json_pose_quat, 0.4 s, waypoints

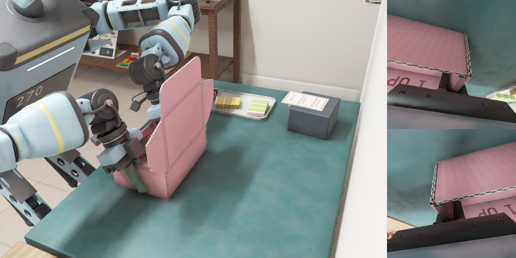R 528 -141 23, 44 0 -90, 0 100 -1, 10. L 527 69 24, 45 1 -89, 0 100 1, 9. Base. Camera 942 -665 583, -39 75 -54, 90 43 -5
{"right": {"position": [0.528, -0.141, 0.023], "rotation": [0.226, -0.001, 0.974, -0.003], "gripper": 0.010}, "left": {"position": [0.527, 0.069, 0.024], "rotation": [0.231, 0.001, 0.973, 0.006], "gripper": 0.009}, "base": [0.000, 0.000, 0.000]}

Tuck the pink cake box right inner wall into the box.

{"right": {"position": [0.530, -0.140, 0.009], "rotation": [0.239, -0.004, 0.971, 0.003], "gripper": 0.036}, "left": {"position": [0.530, 0.068, 0.018], "rotation": [0.244, 0.002, 0.970, 0.009], "gripper": 0.049}}
